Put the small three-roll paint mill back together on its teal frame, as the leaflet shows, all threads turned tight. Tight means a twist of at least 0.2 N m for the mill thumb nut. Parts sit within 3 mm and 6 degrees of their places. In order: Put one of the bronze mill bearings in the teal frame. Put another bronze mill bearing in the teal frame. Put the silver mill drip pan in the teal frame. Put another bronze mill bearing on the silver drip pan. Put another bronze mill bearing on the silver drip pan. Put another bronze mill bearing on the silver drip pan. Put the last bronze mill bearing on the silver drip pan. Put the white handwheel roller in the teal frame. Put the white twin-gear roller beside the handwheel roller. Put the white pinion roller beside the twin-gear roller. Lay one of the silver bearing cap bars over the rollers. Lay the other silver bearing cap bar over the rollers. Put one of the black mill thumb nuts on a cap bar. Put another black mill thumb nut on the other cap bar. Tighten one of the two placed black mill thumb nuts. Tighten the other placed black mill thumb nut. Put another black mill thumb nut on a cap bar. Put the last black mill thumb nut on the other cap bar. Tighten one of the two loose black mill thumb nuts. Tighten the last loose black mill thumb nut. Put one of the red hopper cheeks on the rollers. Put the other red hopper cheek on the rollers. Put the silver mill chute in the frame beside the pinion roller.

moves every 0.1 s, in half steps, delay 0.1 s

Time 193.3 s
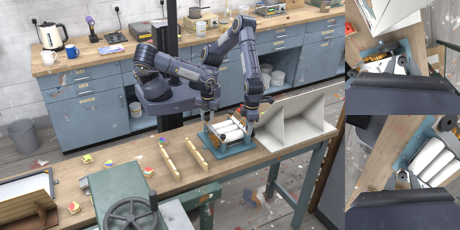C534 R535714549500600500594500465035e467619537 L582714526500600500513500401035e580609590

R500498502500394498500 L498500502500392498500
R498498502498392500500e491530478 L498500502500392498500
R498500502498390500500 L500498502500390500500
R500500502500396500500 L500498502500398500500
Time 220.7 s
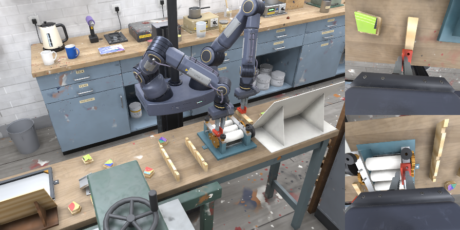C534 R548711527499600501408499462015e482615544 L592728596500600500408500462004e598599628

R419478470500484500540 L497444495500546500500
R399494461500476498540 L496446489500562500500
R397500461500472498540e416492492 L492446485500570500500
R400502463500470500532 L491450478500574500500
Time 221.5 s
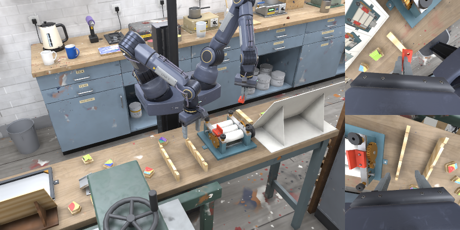C534 R511707513500600501427500432068e454609545 L589707588500600500412500548004e589593643

R399506461500468500500 L483480451500576500500
R398504463500468500500 L483486449500576500500
R400504465500470500500e442508512 L483490449498574500500
R400504463498470500500e444510510 L483492449498574500500
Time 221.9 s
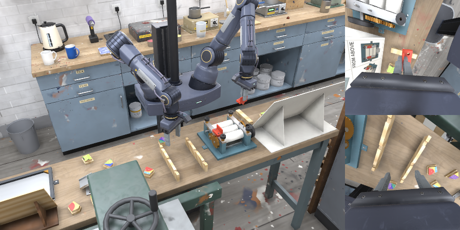C534 R490709504500600501444501417068e440609547 L586704577500600500451500587004e592595638

R400504463498470500500e450510509 L483494449500572500500
R400504463498468500500e454512509 L483496449500574500500
R400504463500468502500 L483498449498574500500
R398504463500468502500 L481496447498576500500
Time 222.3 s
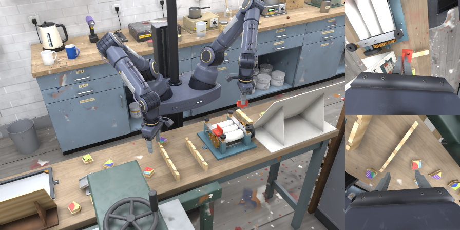C534 R469710496500600501464501407068e429611550 L582703566500600500502500600004e598599629

R400504463500470500500 L481494447500574500500
R400506463500470500500 L483496447500574500500e527536451
R400504463498468500500 L483498449500574500500
R400504463498468500500 L483498449500574500500
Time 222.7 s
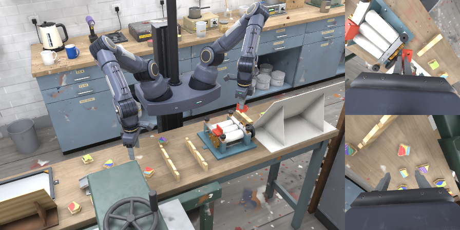C534 R448711488500600501486501401068e421615551 L579702554500600500554500584004e603605620

R400504463498468500500 L483498449498574500500
R400504463500468500500e465542493 L485500451498566500500
R400504463500470502500 L486504456500556500500
R398506463500470502500 L486510460500536500500
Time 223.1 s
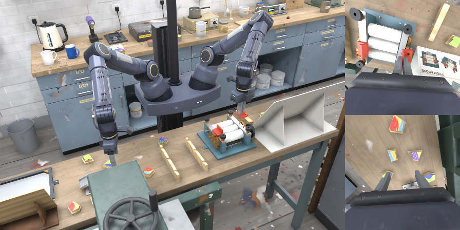C534 R427712480501600501509501400068e413621551 L575702544500600500587500549004e606612610

R401508461498468500500 L489514466
R402514464498472500500 L495510481
R412522469498478500500 L499502496
R434530478500486502500
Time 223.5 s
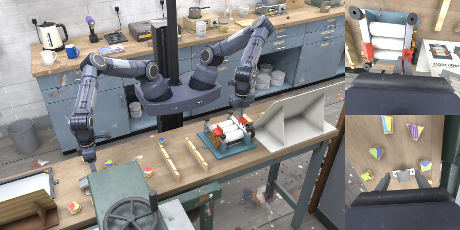C534 R406715472501600500529500404068e408631548 L573705537500600500592500539004e605617603

R460532486
R483520493498498502500 L502500502500502500500
R494506499
hold
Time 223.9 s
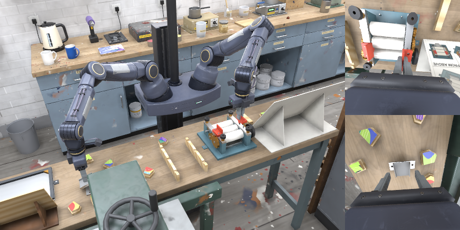C534 R398721469500600500534500406068e407640544 L573705537500600500593500538004e605617603

hold
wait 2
R504496503 L503498505
R506496503
hold
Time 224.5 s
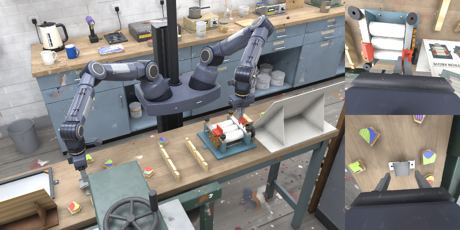C534 R398721469500600500533500406068e407640544 L574705538500600500593500538004e606617603

hold
hold
R501498504
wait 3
R501518504 L502514502
R501538506 L500528502498498502500
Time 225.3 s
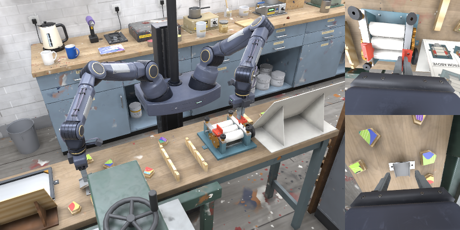C534 R399721469500600500533500406068e407639544 L574705538500600500593500538004e606617603

R499550506 L500530502
R499544504500500500500 L500522502
R500536502 L501520504
R502522502 L502518502
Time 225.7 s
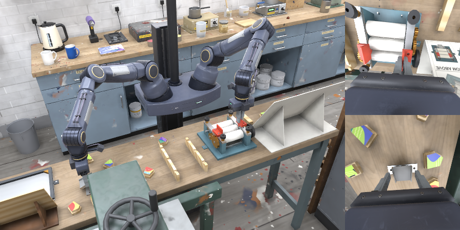C534 R399730469500600500533500406068e406644543 L573710537500600499592501539004e606619602

R502508502 L502514502
L502510502
hold
hold
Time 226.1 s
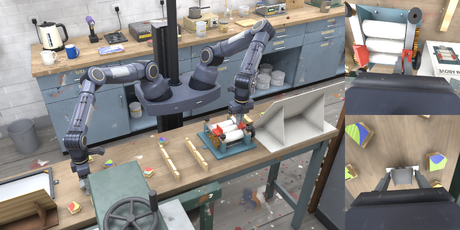C534 R399733469500600500533500406068e406646542 L574714537500600499592501539004e607621601

hold
R502498502500500500460 L500500502500500500511
R502498502500500500460
R502498502500500500460
hold
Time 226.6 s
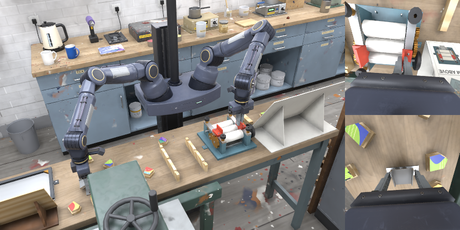C534 R399733469500600500533500406060e406646542 L573714537500600500592500539008e607621600

R500496502500500500460
R500496502500500500490
R501496504500500500490
R501496504500500500490
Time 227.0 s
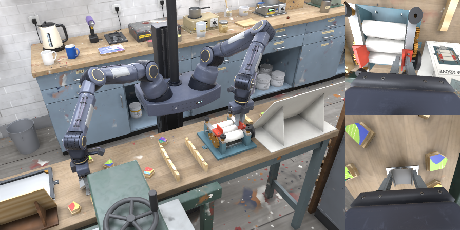C534 R399733469500600500534500406054e406646542 L573714537500600500592500539015e607621600

hold
hold
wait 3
R502470502e497492506 L501474504
R505440505498502500500 L503452507500498500509
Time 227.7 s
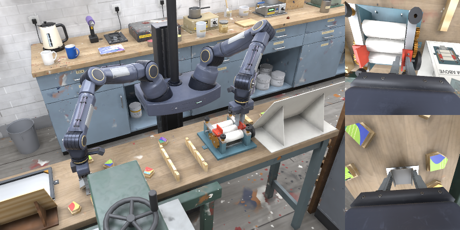C534 R399733470501600501534500406054e406646542 L573714537500600500592500539015e607621600

R518414517498510500500 L516448518498484500500
R536406531500518500500 L528462532500468500500
R558420547500522500500 L538474542500450500500
R574446559500524500500 L542484546500436502500e501472549
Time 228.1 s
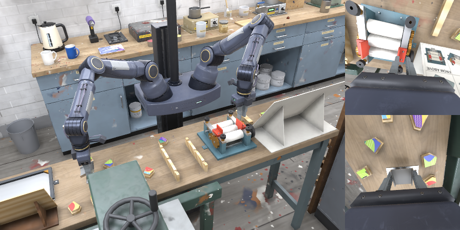C534 R404716473500600500525500403054e406635547 L577704542500600499585500553023e606615607

R583472569500526500500 L544490547500430502500e501474549
R587486569502526500500 L541490548502430500500e495474546
R589494572502526500500 L541492548502430500500
R587496571500526498500 L543494549500430500500
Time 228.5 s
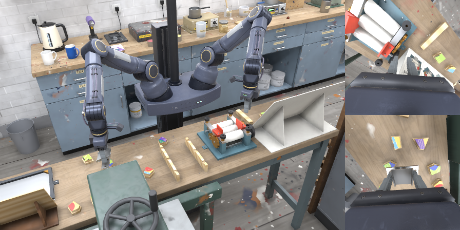C534 R421711487500600500507500400054e409619556 L586702551500600499549501587024e606609618

R588496573500526498500 L545494549500428500500
R587496571500524500500 L543494549500430500500
R589498572500526500500e528468518 L543496549500428500500
R589496572500526500500 L543496551500428500500
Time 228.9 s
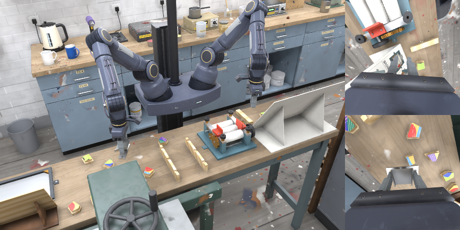C534 R439712502500600499488499401054e415609562 L595701561500600499499501600024e602603627

R589496572500526498500 L543496549500428500500
R587496569502526498500 L542498546502432500500
R587498571502526500500 L540500546502440500500
R585496569500526500500 L538504544500452500500
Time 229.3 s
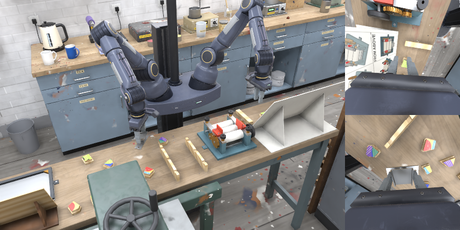C534 R457711516500600500469500405054e422603565 L604701570500600500450500587024e598599635

R587496571500526500500 L533510539500470500500
R589496572500526498500 L526514530500488500500
R587498569500526498500 L514510518500498500500
R587498571500526500500e533498479
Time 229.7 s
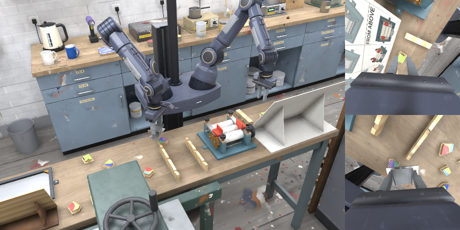C534 R476711531500600499452499412054e429599566 L610703577500600500435500576024e597597639

R585498571502526500500e538502473
R587498571500526498500
R587498571500526498500
R587498571500526500500 L500498502
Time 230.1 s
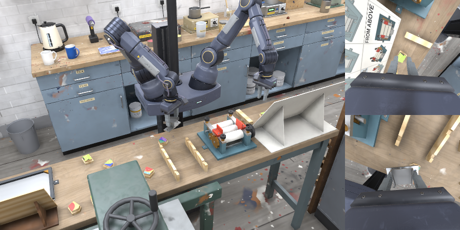C534 R494711545500600499437499422054e437599561 L610703578500600500435500576024e597597639

R587498571502526500500
R589498572500526498500
R587498571500526498500
R585498569500526498500e587510488
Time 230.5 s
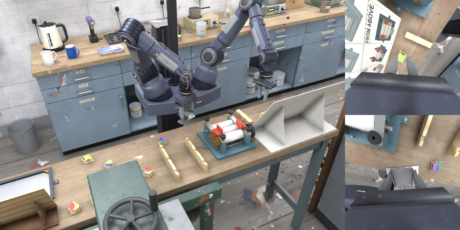C534 R512711560500600499424499435054e453599557 L610703578500600500435500576024e597597639

R589498568500528500500
R592502560500526500500
R594512534500526498500
R596522506500524498500
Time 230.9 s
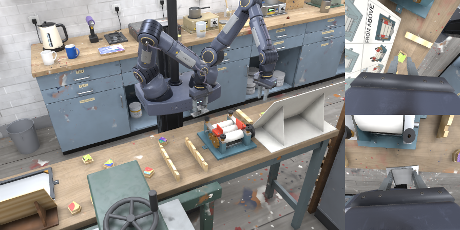C534 R531712573499600499413499451054e473601556 L610703578500600500435500576024e597597639

R584530468500518498500
R565534441500510498500
R542530431500506498500e523544465
R522522443
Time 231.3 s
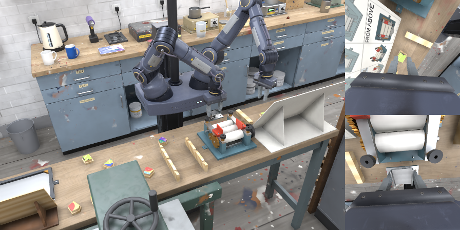C534 R548719565499600500408500461054e488609553 L611703578500600500435500576024e597597639

R509510467
hold
hold
hold
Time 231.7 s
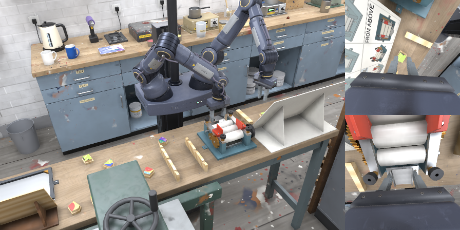C534 R550721560500600500408500462054e490613549 L610703578500600500435500576024e597597639

hold
hold
R496498499 L496498499
R494498497 L494498499
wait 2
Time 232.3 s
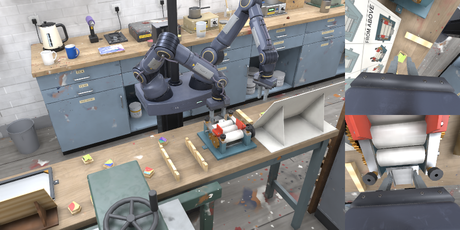C534 R550721559500600500408500462054e490613549 L610703578500600500435500576024e597597639

hold
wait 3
R497512504
R497526504498500500500
R497534504
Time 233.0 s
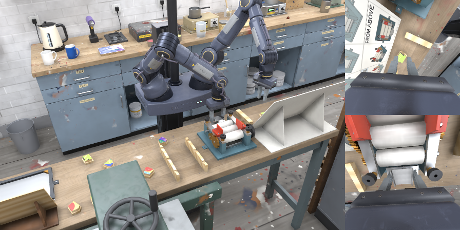C534 R550722559500600500408500462054e490614549 L610703578500600500435500576024e597597639

R498530502
R498522502
R498512502
hold
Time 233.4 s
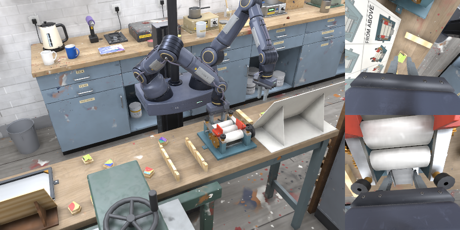C534 R550729559500600499408500462054e494617549 L610703578500600500435500576024e597597639

hold
R496500501500500500510
R496500501500500500508
hold
hold
